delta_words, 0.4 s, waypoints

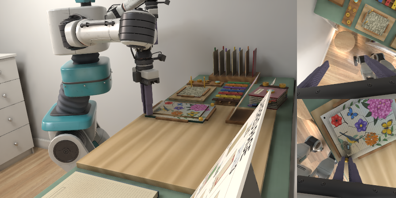R -28 361 1015, 0 100 0, 47 0 -88, 13. L 19 149 1540, 0 100 0, 9 0 -100, 128. Base. Camera 1203, -2 30 96, 100 7 0

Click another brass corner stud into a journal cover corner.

R down 1 tipaway 0 open 15 L near 1 B500500500
